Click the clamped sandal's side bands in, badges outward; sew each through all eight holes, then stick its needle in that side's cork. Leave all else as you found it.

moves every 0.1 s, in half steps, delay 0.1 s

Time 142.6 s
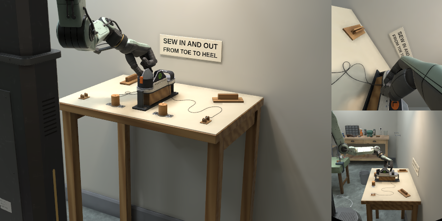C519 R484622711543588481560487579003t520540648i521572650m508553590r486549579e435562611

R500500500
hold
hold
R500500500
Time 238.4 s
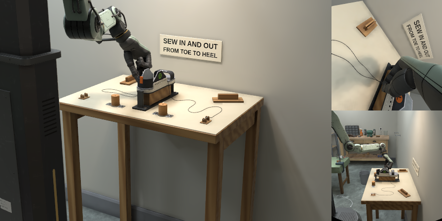C519 R477624709519588456566522572000t518547649i522562650m508553582r487549573e437557626

hold
hold
hold
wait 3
R500500500500504500500
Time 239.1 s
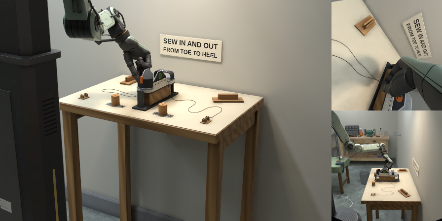C519 R477624709520587455569521570000t518547649i522562650m508553582r487549573e437557626

R503500499501508498500
R505500498
R506500497
hold
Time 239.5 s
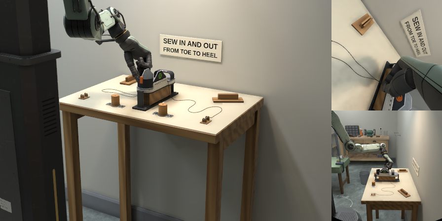C519 R477624708519587454571520567000t518547649i522562650m508553582r487549573e437556627

hold
hold
R505498498
R510498494499500497500
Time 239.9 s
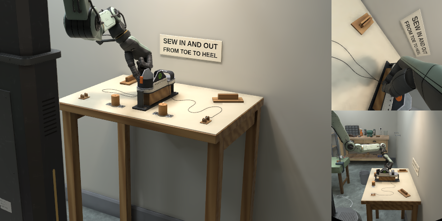C519 R478624708519587455571520567000t518547649i522562650m508553582r487549573e437556627

R514498492497500496500
R514498492497500494500
R510500494496500491500
R506502497496500491500
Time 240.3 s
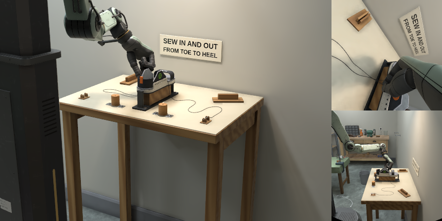C519 R481624706522585453572519567000t518547649i522562650m508553582r487549573e437557626

hold
hold
R501498498
hold
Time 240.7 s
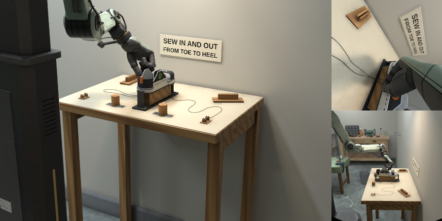C519 R482624706525584452572517567000t518547649i522562650m508553582r487549573e437556627

hold
hold
Rt502506499i501495499m500500501
Rt502501500i500501500m500500504r500499503
Rt502495499i499508500m500500507r500499506
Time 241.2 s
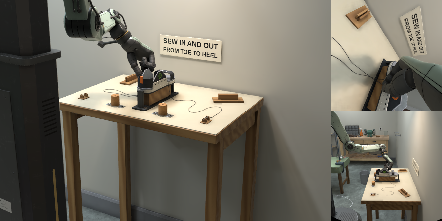C519 R482624706525584452572517567000t518547649i522562650m508553582r487549573e437557626

Rt501494499i498510500m500500507r500499506
Ri498512499
Ri499510500
Ri499509500
